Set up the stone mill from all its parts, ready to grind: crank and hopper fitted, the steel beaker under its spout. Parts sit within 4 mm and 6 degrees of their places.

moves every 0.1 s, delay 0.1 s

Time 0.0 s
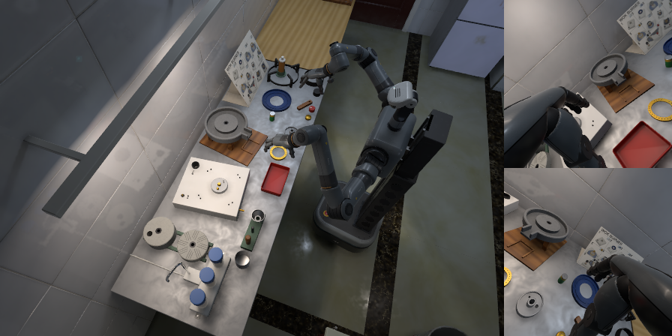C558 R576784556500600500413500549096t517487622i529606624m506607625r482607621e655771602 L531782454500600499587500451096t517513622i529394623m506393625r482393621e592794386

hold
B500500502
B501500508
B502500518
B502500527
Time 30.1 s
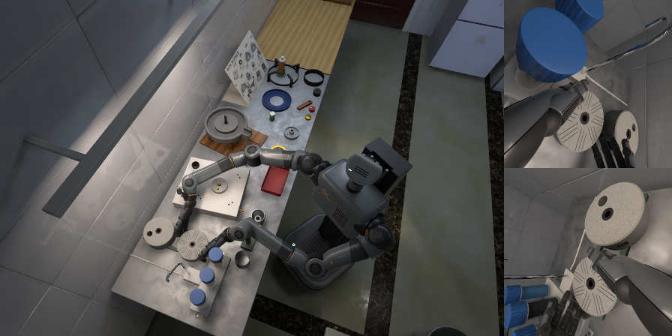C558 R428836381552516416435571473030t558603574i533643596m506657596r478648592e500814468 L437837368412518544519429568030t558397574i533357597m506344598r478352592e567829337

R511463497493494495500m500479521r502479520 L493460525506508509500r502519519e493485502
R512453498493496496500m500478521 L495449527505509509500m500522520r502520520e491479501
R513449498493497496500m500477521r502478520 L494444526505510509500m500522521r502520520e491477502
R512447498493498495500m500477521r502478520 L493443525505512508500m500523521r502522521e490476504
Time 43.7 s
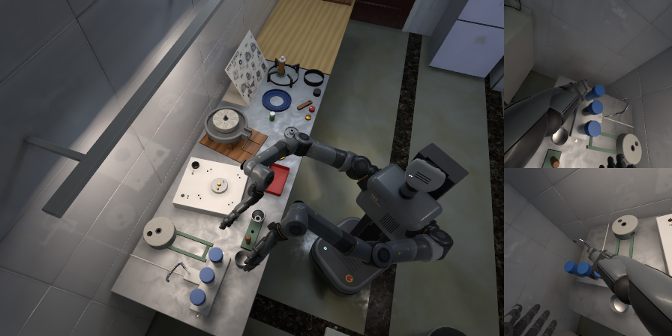C558 R490777344520543412413550505028t558603574i533643596m506653601r478645597e547782452 L492770329417545534502442581028t558397574i533357597m506347601r478356597e613777327

B541503573
R502499500 B539503568
R502499500 B534503559
B527502547
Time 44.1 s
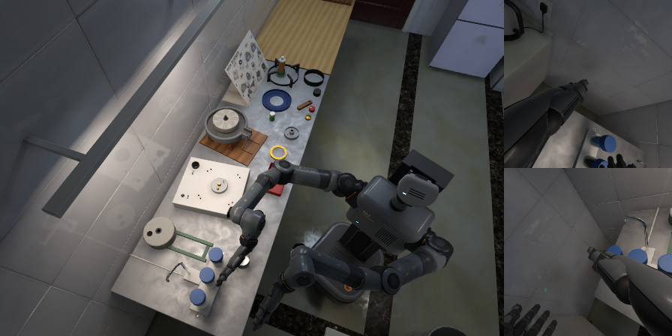C558 R493778297537543418414550487028t558603574i533643596m506653601r478645597e527782416 L499771284412545517486442580028t557397574i533357597m506347601r478356597e617777307

L501498503 B520502532
R501497505 L501497506 B511501517
R499498506 L500498507 B505501502
L500498505 B505501489
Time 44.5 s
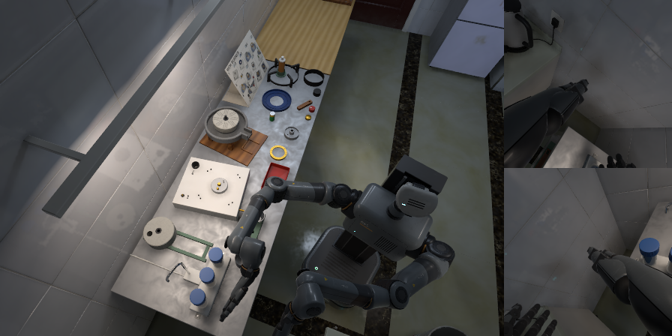C558 R496777283542543420415549482028t558603574i533643596m506653601r478645597e522782403 L502770270411545511481441579028t557397574i533357597m506347601r478356597e619777300

R500499503 Le502497499 B511501477
R499501500 L498501500500501500500 B518500467
B524500457
R497502500 L497503499 B529499448
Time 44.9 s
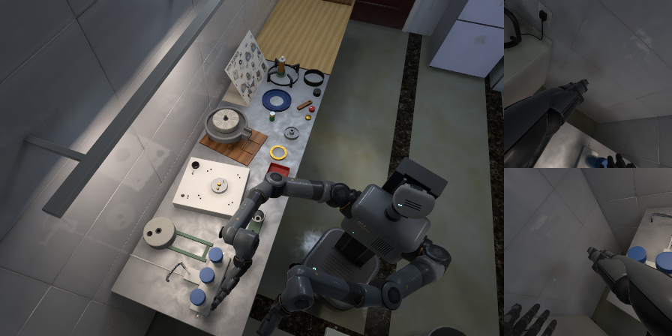C558 R483777292535543417414549489028t558603574i533643596m506653601r478645597e519782409 L488770278413544520489442580028t557397574i533357597m506347601r478356597e607777297

B534499439
L499499503 B538498431
R499500501 B541498425
B543497420
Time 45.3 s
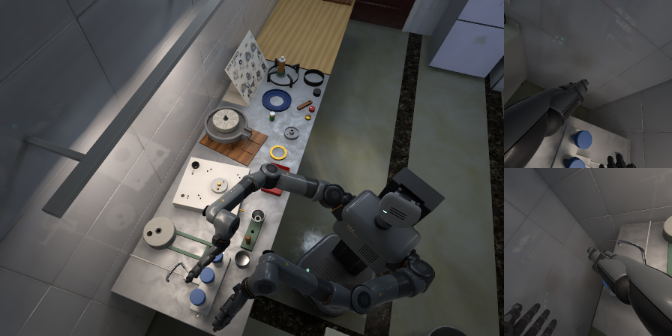C558 R457777315518543411413549506028t558603574i533643596m506653601r478645597e515782422 L459770300418544536504442581028t557397574i533357597m506347601r478356597e579777296

R499500501 L499500501 B545497419
B545496419
B544496420
B543496422
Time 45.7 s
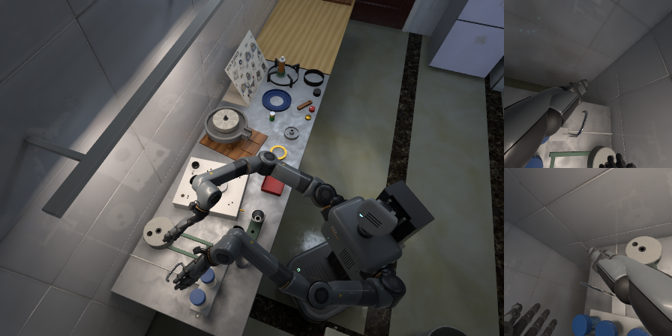C558 R431777349497543410417549527028t558603574i533643596m506653601r478645597e514782440 L429770335429545555524442578028t557397574i533357597m506347601r478356597e545776302

B541497429
B538497436
B534498443
L502499499 B529498451
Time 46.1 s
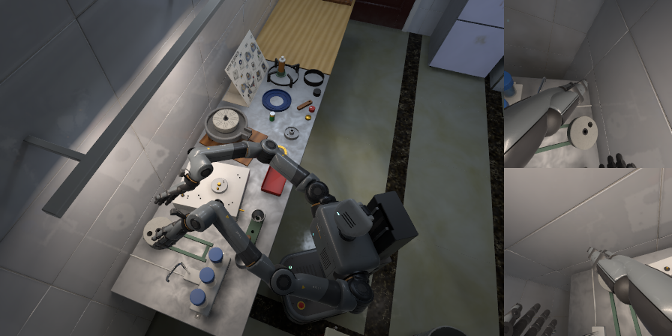C558 R416777383478543412424550543028t558603574i533643596m506653601r478645597e516782454 L412770369442545568539442571028t557397574i533357597m506347601r478356597e519776313

R502499499 L502499499 B523498461
R502499498 L502499498 B517499471
B511499483
R501498496 L501498496 B505499493
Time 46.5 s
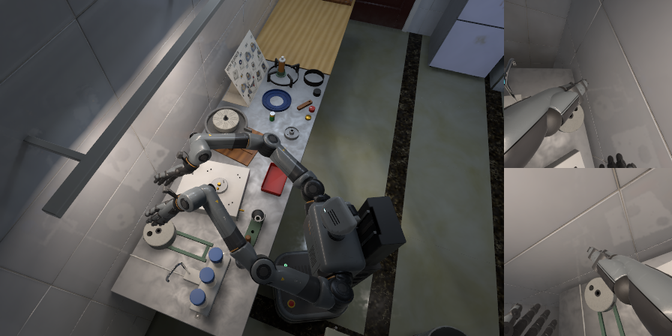C558 R411777399470543415429550550028t558603574i533643596m506653601r478645597e517782461 L406771386449545573546442567028t557397574i533357597m506347601r478356597e507777319

hold
hold
hold
hold
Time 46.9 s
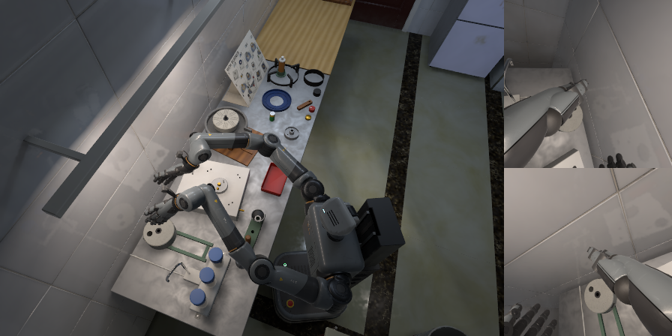C558 R411777398470543415429549550028t558603574i533643596m506653601r478645597e517782461 L406770385449544573546442567028t557397574i533357597m506347601r478356597e506777319

hold
hold
hold
R499509497499499498500 L496509495501500500500 B500500500
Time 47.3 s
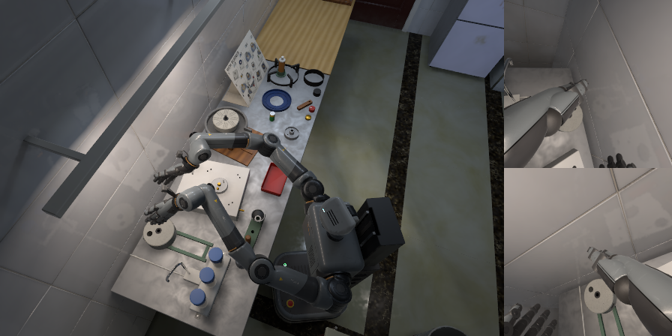C558 R411777398470543415429549550028t558603574i533643596m506653601r478645597e517782461 L406770385449545573546442567028t557397574i533357597m506347601r478356597e506777319

R496522494498498496500 L490520491502500499500
R489536491498497495500 L484533487503501498500
R483546488497496493500 L482542485504501497500
R478552487496496491500 L482550484505501497500
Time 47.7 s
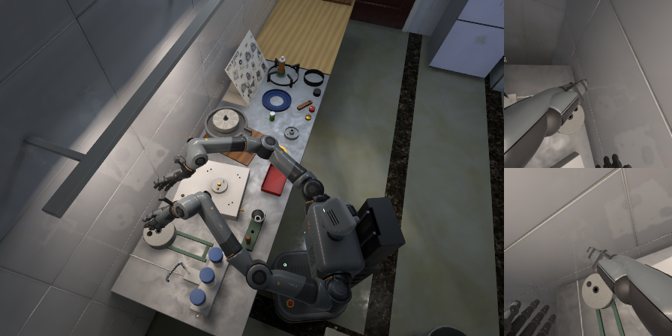C558 R407791395477542412431557545028t558603574i533643596m506653601r478645597e513787458 L400783380451543576545438564028t558397574i533357597m506347601r478356597e503785314

R475554487496496491500 L484555487506501497500
R473552488496496492500 L487557490505501498500e496532486
R473548490496497493500 L491556494504501498500e499529488
R479538493497498495500 L495549497504500498500
